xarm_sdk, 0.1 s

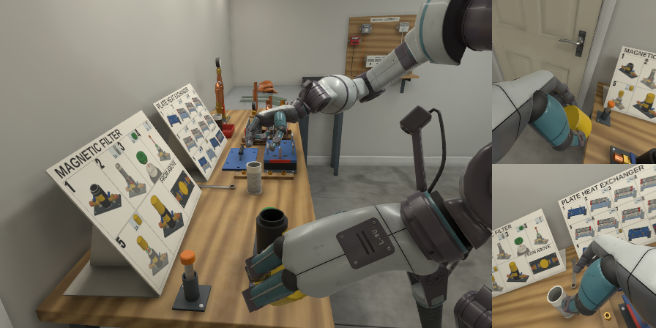R 605 -328 134, 53 59 -60, 74 -67 0, 36, tips 22 19 153, 22 97 155, 9 54 93. L 772 266 179, 12 -63 -77, -98 -18 0, 50, tips 22 -22 153, 31 -92 154, 6 -94 154. Base. Camera 900 554 457, -25 -89 -39, -96 28 -3
right.set_servo_cartesian([605.3, -327.6, 133.9, 179.9, -53.0, 48.2])
right.set_gripper_position(256)
right.move_thumb(21.8, 19.1, 153.5)
right.move_index(21.6, 96.5, 154.6)
right.move_middle(8.5, 54.2, 92.5)
left.set_servo_cartesian([772.3, 266.3, 178.6, 180.0, -39.7, -79.4])
left.set_gripper_position(358)
left.move_thumb(21.8, -22.4, 153.2)
left.move_index(30.6, -91.8, 154.4)
left.move_middle(5.6, -94.1, 154.5)
base.move(0.0, 0.0, 0.0)

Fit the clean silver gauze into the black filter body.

right.set_servo_cartesian([604.9, -322.3, 131.6, 180.1, -53.1, 48.7])
right.set_gripper_position(257)
right.move_thumb(21.7, 19.1, 153.5)
right.move_index(21.6, 96.4, 154.6)
right.move_middle(8.6, 54.4, 92.2)
left.set_servo_cartesian([771.9, 266.2, 178.5, 180.0, -39.7, -79.4])
left.set_gripper_position(250)
left.move_thumb(23.5, -40.4, 150.2)
left.move_index(30.0, -81.9, 152.5)
left.move_middle(6.8, -87.2, 152.3)
base.move(-0.1, -0.1, 0.0)
